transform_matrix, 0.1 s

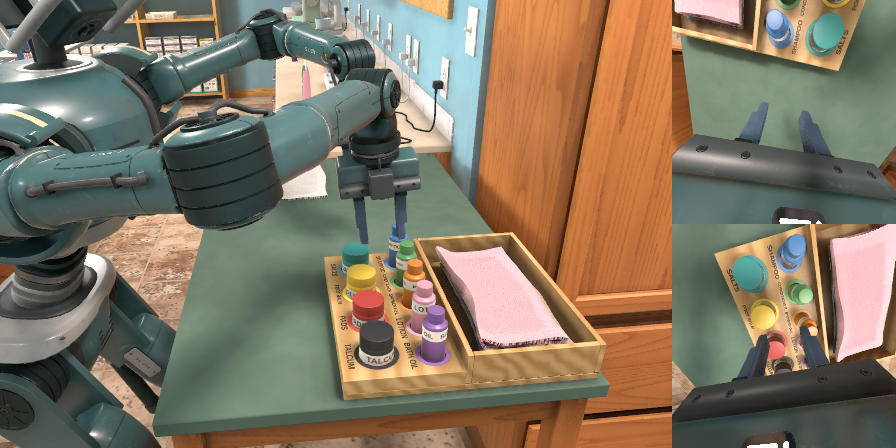R 488 -88 151, 9 5 -99, 99 4 9, 44. L 482 120 152, 11 -8 -99, -99 -5 -11, 44. Base. Camera 407 -794 522, 2 89 -45, 100 -3 -2
right matrix: -0.043 0.995 0.093 0.488 0.998 0.038 0.055 -0.088 0.051 0.095 -0.994 0.151; gripper: 0.044
left matrix: 0.042 -0.993 0.110 0.482 -0.996 -0.051 -0.079 0.120 0.085 -0.106 -0.991 0.152; gripper: 0.044
base: 0.000 0.000 0.000

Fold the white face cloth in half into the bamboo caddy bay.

right matrix: -0.040 0.997 0.065 0.453 0.998 0.036 0.056 -0.054 0.053 0.067 -0.996 0.151
left matrix: 0.036 -0.996 0.083 0.447 -0.997 -0.042 -0.071 0.155 0.074 -0.080 -0.994 0.151
